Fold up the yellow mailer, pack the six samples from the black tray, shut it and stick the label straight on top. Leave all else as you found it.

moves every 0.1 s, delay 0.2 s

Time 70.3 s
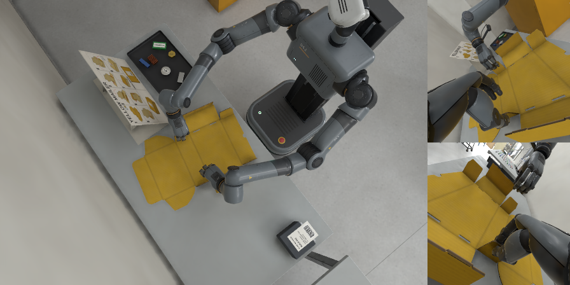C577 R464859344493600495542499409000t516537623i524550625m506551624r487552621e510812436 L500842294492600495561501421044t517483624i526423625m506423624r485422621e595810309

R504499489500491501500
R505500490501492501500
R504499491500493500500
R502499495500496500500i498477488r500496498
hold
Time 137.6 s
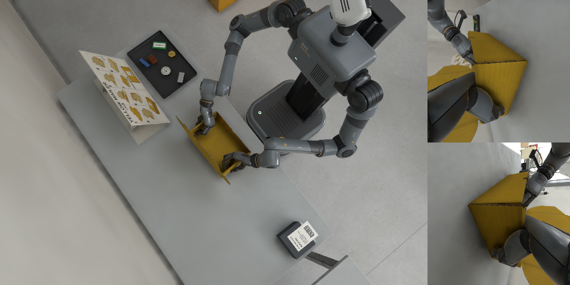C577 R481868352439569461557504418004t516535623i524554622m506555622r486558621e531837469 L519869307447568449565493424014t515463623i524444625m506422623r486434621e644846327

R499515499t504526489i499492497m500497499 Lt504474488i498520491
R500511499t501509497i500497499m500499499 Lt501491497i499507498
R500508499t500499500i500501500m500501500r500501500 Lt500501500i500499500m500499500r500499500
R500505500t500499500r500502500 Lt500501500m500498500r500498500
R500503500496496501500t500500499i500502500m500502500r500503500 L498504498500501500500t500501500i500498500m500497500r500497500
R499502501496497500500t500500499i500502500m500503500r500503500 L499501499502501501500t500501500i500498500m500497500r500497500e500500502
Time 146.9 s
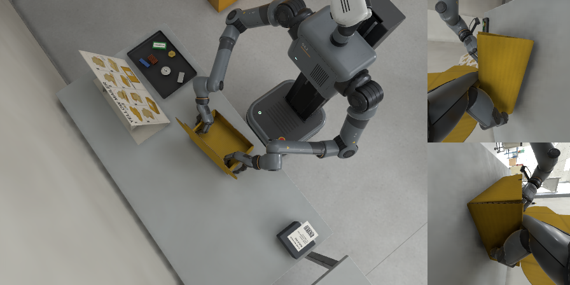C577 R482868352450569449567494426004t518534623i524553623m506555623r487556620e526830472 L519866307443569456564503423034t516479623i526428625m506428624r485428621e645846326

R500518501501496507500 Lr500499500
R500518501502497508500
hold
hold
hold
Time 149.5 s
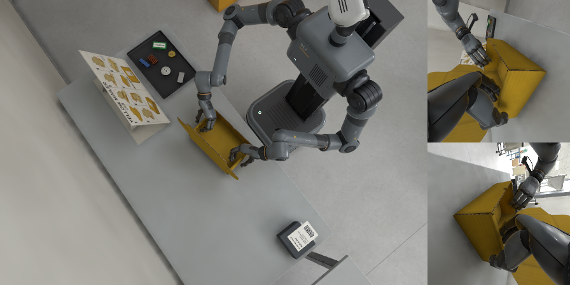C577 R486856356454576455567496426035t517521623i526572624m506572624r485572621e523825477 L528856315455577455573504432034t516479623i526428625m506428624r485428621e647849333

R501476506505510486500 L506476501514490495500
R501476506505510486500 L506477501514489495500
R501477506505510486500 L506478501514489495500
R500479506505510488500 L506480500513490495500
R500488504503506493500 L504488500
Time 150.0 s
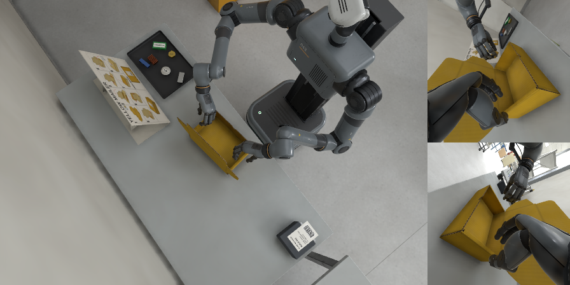C577 R487843361469590469551489415035t517521623i526572624m506572624r485572621e519820476 L533843316470590470585511448034t516479623i526428625m506428624r485428621e638849332

R500496501501502497500 L501496500502499499500
hold
L500500500
hold
R500500500
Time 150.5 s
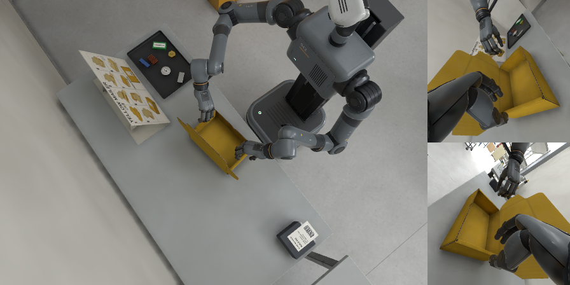C577 R488838362475594475543488411035t517521623i526572624m506572624r485572621e517819475 L534838317475594476589512455034t516479623i526428625m506428624r485428621e635848331

Rt500499501i500502501
Rt500492502i501510502m500506501r500495498
Rt500480502i502522502m500517502r501482487
Rt500472499i502525500m500527501r502471468
Rt500476497i502522497m500527499r501475456
Ri501513497m500518498r500489464
Rr500498480
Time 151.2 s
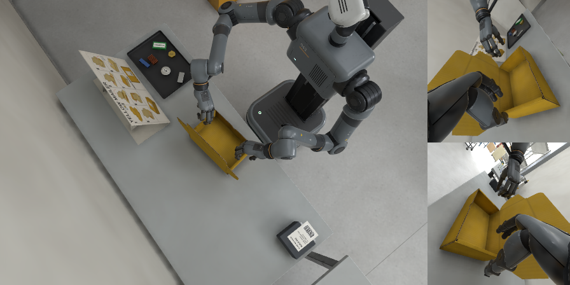C577 R488838362475594475543488411090t516493624i528600625m506599626r487542587e517819475 L534838317475594476588512455034t516479623i526428625m506428624r485428621e635848331

hold
Rr500500497
Lt500501500i500499500
Rt501499500 Lt500507502i501491502m500495501r500504498
Lt500519502i502483502m500484502r502520488
Lt500527499i503473499m500473501r502531467
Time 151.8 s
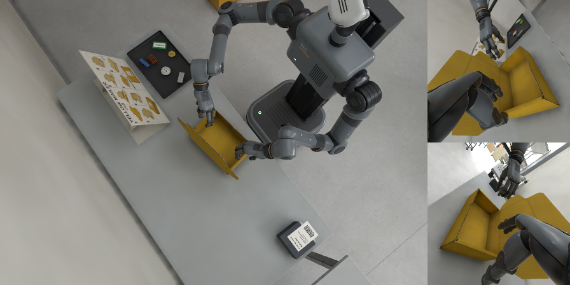C577 R488838362475594475543488411096t516488622i529606623m506607625r487540567e517819475 L534839317475594476588512455036t516479623i526427625m506428625r485428621e635848331

Lt501526497i502476497m500472499r501525458
Lr500510463
Lr500501480
hold
Lr500500497
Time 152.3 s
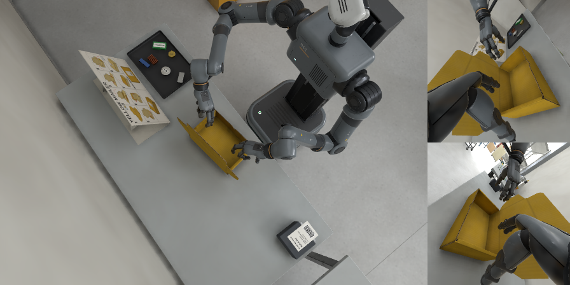C577 R488838362475594475543488411096t517487622i529606623m506607625r487540567e517819475 L534838317475594476588512455096t517512622i529395624m506395625r487460572e635848331

R499499502499503500500t500506502i499491502m500495500 L503498492502498501500t500496501i499508501m500504499
R495498507499511498500e507505507 L508493475504495503500t500490502i499514501m500510500
R492497511498516497500i499493501m500495500 L513489462506492504500t500487502i499514501m500512500
R491497513498518497500t500505501m500495500 L515488457507491504500t500488501i499511500m500513500e500498496
R490498514498518498500m500495500 L514489457507491504500i499511500m500512500e498498495
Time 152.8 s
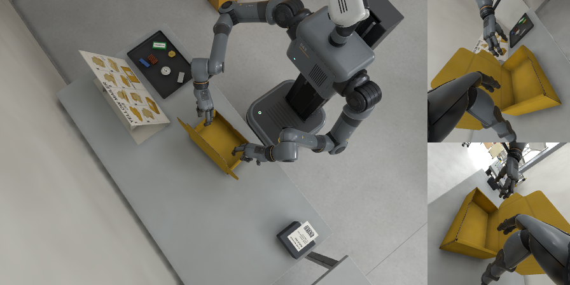C577 R486838364475594477533486407092t517492623i528598625m506603625r487540567e520820478 L536836310474594478590516460087t517507623i528406625m506401625r487460567e636848330

R489498514498519498500t499501500m500499500 L513489458506492504500i499511499m500512500e498497493
R488499515498519497500t499505501i500497500m500497500r500500499 L514488457506492505500t499496498i499510500m500512500
R488499516498518497500t499500500i500501500m500499500r500501500 L514488458506491505500t499492499i500505500m500510500
R487500517498518498500t500506501i500498500m500496500r500500499 L512490465505493504500t500490500i500503500m500505500
R486501518499518498500t500498499i500501500m500501500r500500501 L506495483503496502500t500494500i500501500m500501500
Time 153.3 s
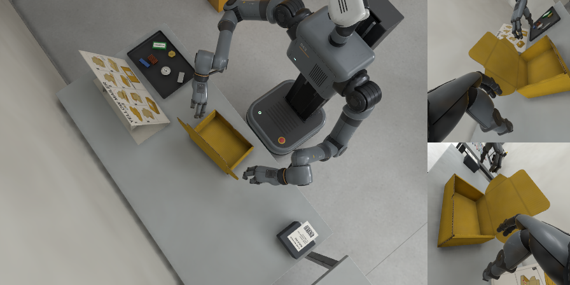C577 R480837373472594482498481402082t517497625i528595625m506597625r487540566e525823484 L543830287469594487593528478056t517494624i526423625m506420625r487460567e635846326

R485501519499518498500t500501500i500499500m500498500r500499500 Lt500496500i500504500m500503500r500499499
R485501519498518498500t500497499i500502500m500501500r500500501 Lt500499500i500501500m500501500r500499500
R485501520498519497500 Lt500495500
R485501520498519497500 L500500500i500501500m500502500
R484502520498518498500 Lt501488499i500505500m500505499r500500497
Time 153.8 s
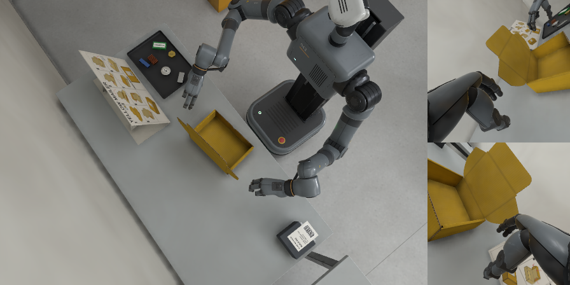C577 R472837383472595488464478409083t517497624i528597625m506596625r487540567e531827487 L545828280467594489594531484045t517486624i526426625m506425625r487459567e635845325

R484503520499518498500 Lt500499500i500499500m500500499r500501500
R483503521499518498500 Lt500501500m500497500
R482503522498518498500 Lm500497501
R483504522498519497500
R483503522499519497500
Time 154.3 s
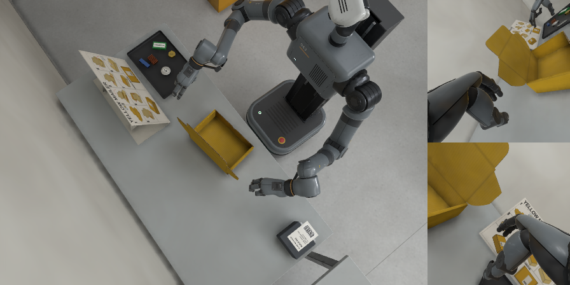C577 R463839395474596494434478428084t517496624i528597625m506597625r487540567e535830487 L545828280467594488594531484039t517481623i526425625m506425624r487460567e635845325

R482503521499518498500
R482504521498518498500
R482505522498519498500
R483505522498519498500
R483505522499518497500
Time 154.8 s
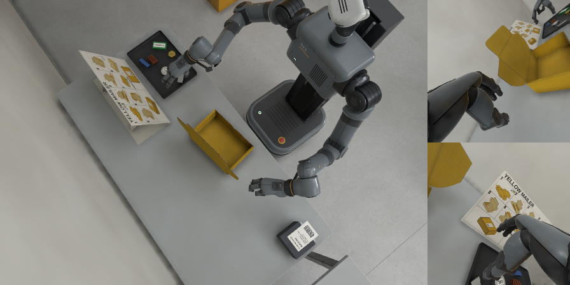C577 R454841407478598499412480456084t517496624i528597625m506597625r487540567e537833484 L545828280467594488594531484040t517481623i526425625m506425625r487460567e635845325

R483505522499518497500
R483505522498519498500
R483506521498519498500
R483506520499518498500
R484506520499518498500
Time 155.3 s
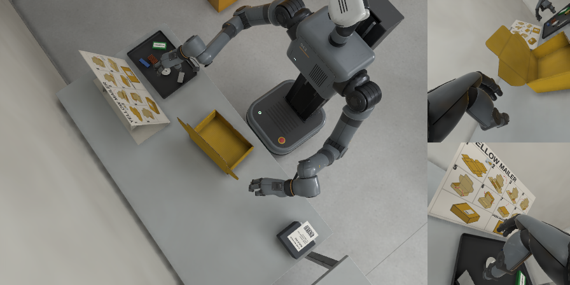C577 R445844419484599502402484490084t517496624i528597625m506597625r487540567e535835480 L545828280467594488594531484040t517481623i526425625m506425625r487460567e635845325

R484506520498518498500
R485506520498518497500
R485506519498519497500
R485507519498519498500
R486507518498518498500
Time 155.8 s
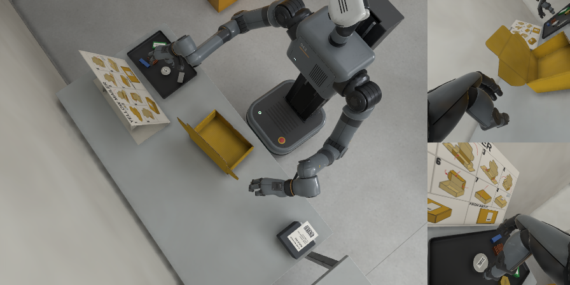C577 R436848430490599503404490525084t517496624i528597625m506597625r487540567e531835473 L545828280467594488594531484040t517481623i526425625m506425625r487460567e635845325

R487507518499518498500
R487507516499518497500e488493489
R488508515498519497500
R489508515498519498500
R490508514498518498500
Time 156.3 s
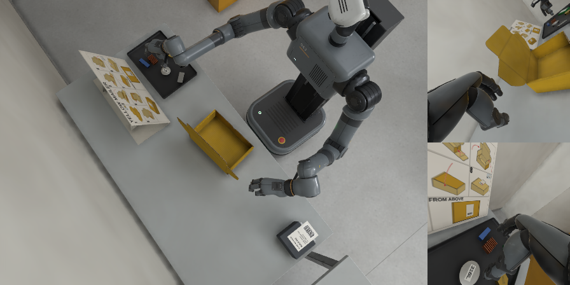C577 R429852439497600502418496556084t517496624i528597625m506597625r487540567e526832467 L545828280467594488594531484040t517481623i526425625m506425625r487460567e635845325

R492506511499515498500
R496502505
R499500501500502500500
hold
hold
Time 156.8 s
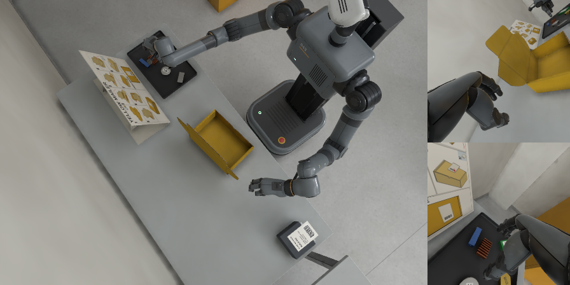C577 R425855444500600500433500575084t517496624i528597625m506597625r487540567e522830462 L545828280467594488594531484040t517481623i526425625m506425625r487460567e635845325

hold
R493511502500499500500t500502500i500499500m500498500
R488522504500498500500t500504500i500497500m500495500
R489526503t500504500i500497500
R493524502t500504500i500497500m500495500
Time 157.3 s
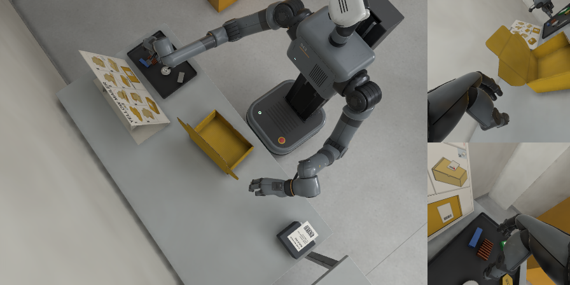C577 R423860445500600500433500574080t517498624i528596625m506595625r487540567e522830461 L545828280467594488594531484040t517481623i526425625m506425625r487460567e635845325

R497522501t500504500i500497500m500495500
R500520500t500504500i500497500m500495500
R500513500t500504500i500497500m500495500
R500504500t500504500i500497500m500495500
Rt500504500i500497500m500495500
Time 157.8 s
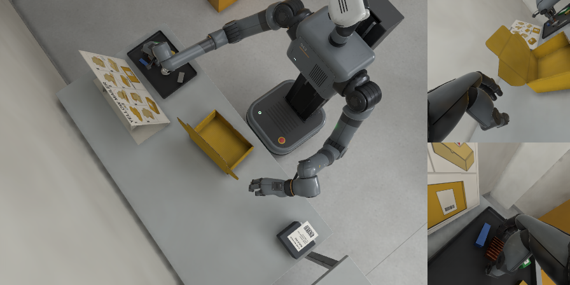C577 R421871445500600500432500574068t517505624i528591625m506587625r487540567e522831460 L545828280467594488594531484040t517481623i526425625m506425625r487460567e635845325

Rt500503500i500497500m500495500
Rt500503500i500497500m500495500
Rt500503500i500497500m500495500
Rt500504500i500497500m500495500
Rt500504500i500497500m500495500
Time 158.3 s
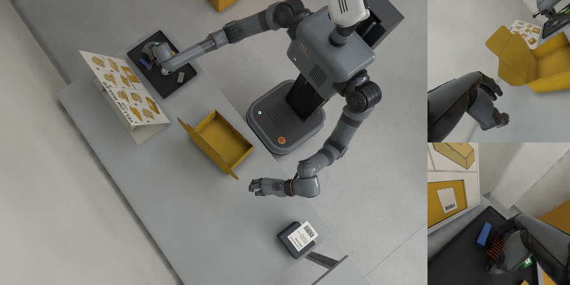C577 R421871445500600500432500574057t517510624i527586625m506579625r487540567e523831460 L545828280467594488594531484040t517481623i526425625m506425625r487460567e635845325

Rt500504500i500496500m500499500
Rt500504500i500496500m500501500
Rt500499500i500496500
Ri500495500
Ri500495500
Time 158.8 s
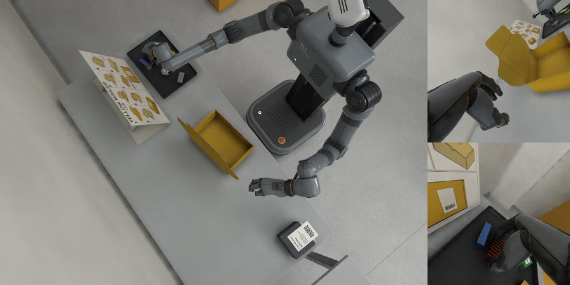C577 R421871445500600500432500574049t517514624i527580625m506577625r487540567e523831460 L545828280467594488594531484040t517481623i526425625m506425625r487460567e635845325

Ri499494500
Ri499494500
Rt500504499i500498499m500498499
Rt501512499i500496499m500494499r500500498
Rt501519497i500493498m500492498r500500497
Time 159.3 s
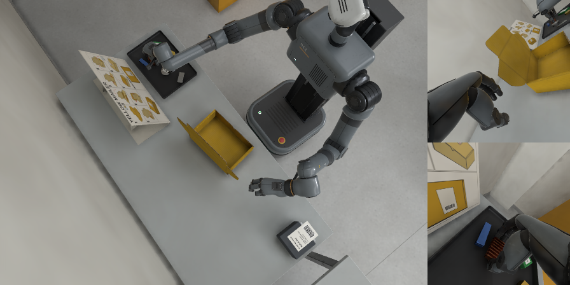C577 R421871445500600500432500574047t517512624i526574625m506576625r487540567e522831460 L545828280467594488594531484040t517481623i526425625m506425625r487460567e635845325

Rt501519497i499491498m500492498r500500497
Rt501519497i499489498m500491498r500500497
R500499500m500490498r500500497
Rr500500497
Rr500500497
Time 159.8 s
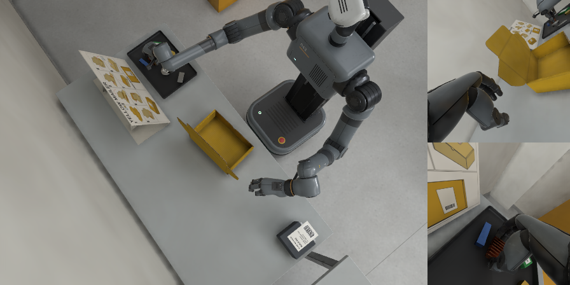C577 R421871445500600500432500574043t516515623i526574624m506574624r487541562e523831460 L545828280467594488594531484040t517481623i526425625m506425625r487460567e635845325

R500499501
Rt502519497r500501497
R500499500
R501490499500499500500
R502475498500498500500r500501499
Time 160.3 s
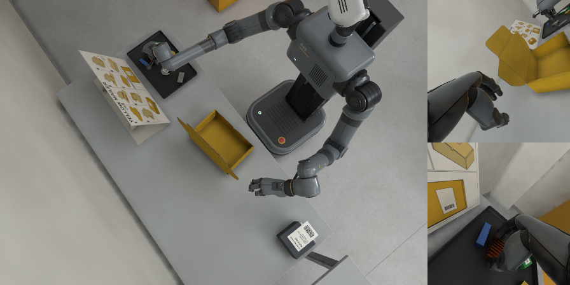C577 R421871445500600500432500574043t516515623i526574624m506574625r487541558e522831460 L545828280467594488594531484040t517481623i526425625m506425625r487460567e635845325

R506471494500493500500
R512480487500486500500e506503514
R516489483500482500500
R518492481500481500500
R519492479500481499500
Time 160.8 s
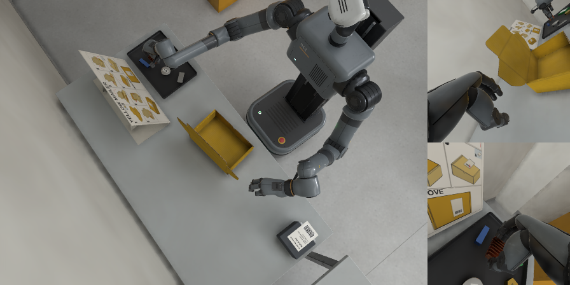C577 R425860441500600500420500560043t517515623i526574624m506574625r487542557e525832465 L545828280467594488594531484040t517481623i526425625m506425625r487460567e635845325

R520492477500481499500
R521492476500481500500
R523493476500481500500
R523493475500481499500
R524493474500481499500
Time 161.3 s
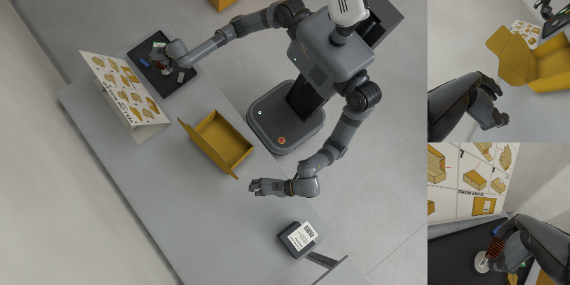C577 R436856429499600500404499528043t517515623i526574624m506574625r487542557e532836471 L545828280467594488594531484040t517481623i526425625m506425625r487460567e635845325

R525493473500481500500e506502509
R526493473500481500500
R525493472499481499500
R526493471499481499500
R527493471500481499500
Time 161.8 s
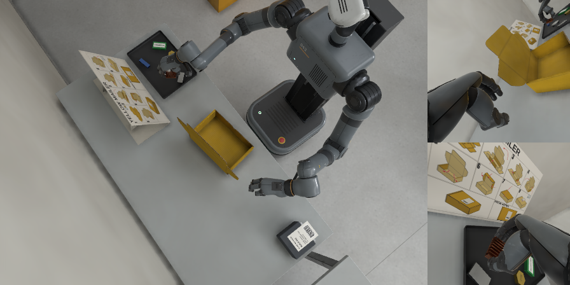C577 R450853414500600500400500493043t517515623i526574624m506574625r487542557e535838474 L545828280467594488594531484040t517481623i526425625m506425625r487460567e635845325

R527494470500481499500
R527495470500482500500
R528494470500482500500
R529494470500481499500
R528495470500481499500
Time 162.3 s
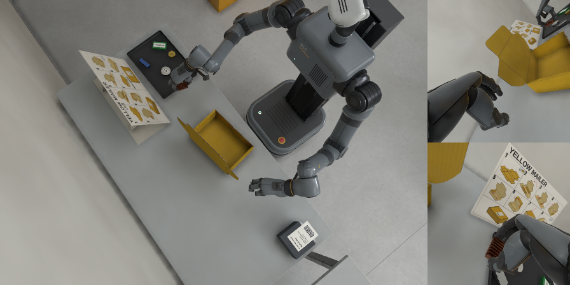C577 R464849398500600500409500459043t517515623i526574624m506574625r487542557e536838474 L545828280467594488594531484040t517481623i526425625m506425625r487460567e635845325

R528495469499481500500
R529496469499481500500
R528496470500481499500
R527495470500481499500
R528496470500481500500
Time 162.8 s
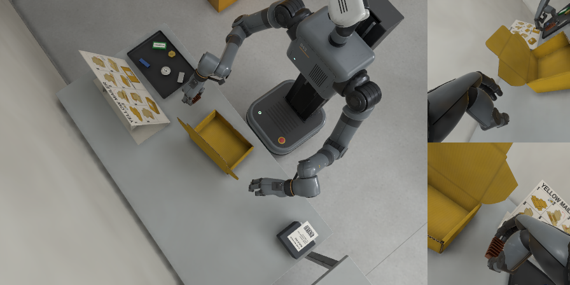C577 R480847381500600500430500429043t517515623i526574624m506574625r487542557e534838470 L545828280467594488594531484040t517481623i526425625m506425625r487460567e635845325

R528497470499481500500
R527497470499481499500
R526497471500481499500
R526498472500482500500
R526498473500482500500
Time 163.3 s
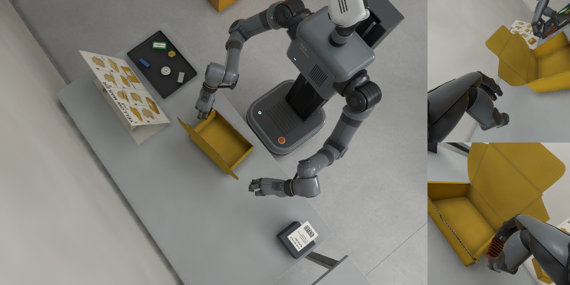C577 R494845364500600500460500408043t517515623i526574624m506574625r487542557e530837463 L545828280467594488594531484040t517481623i526425625m506425625r487460567e635845325

R525498474500481500500t503519497m500490496r500501499
R524499474499481500500
R523499474499482499500
R522499475500482499500
R521500477500481500500
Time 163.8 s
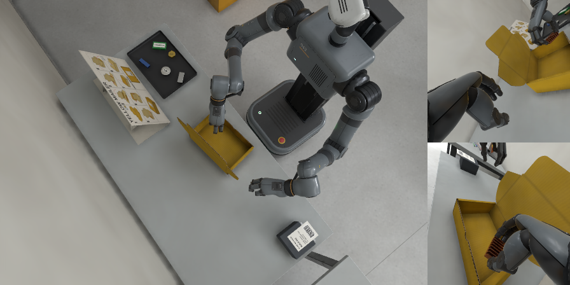C577 R508845350500600500494500400043t518514624i526574624m506573624r486543556e526835453 L545828280467594488594531484040t517481623i526425625m506425625r487460567e635845325

R521500478499481500500
R520501479499481500500
R518501480500482500500
R517502481500482500500
R516502482500481499500
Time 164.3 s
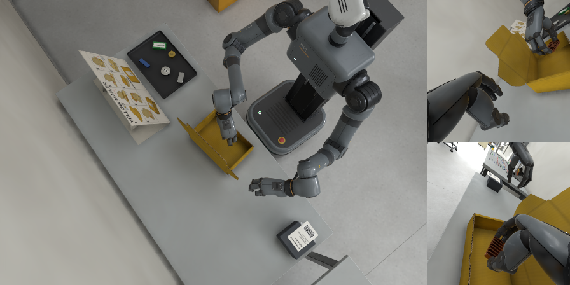C577 R519845338499600500530500404043t518514624i526574624m506573624r486543556e522831442 L545828280467594488594531484040t517481623i526425625m506425625r487460567e635845325

R512511487500485499500
R506527494499493500500
R502540499t500520497m500492498
R500544501
R500540501500500500500
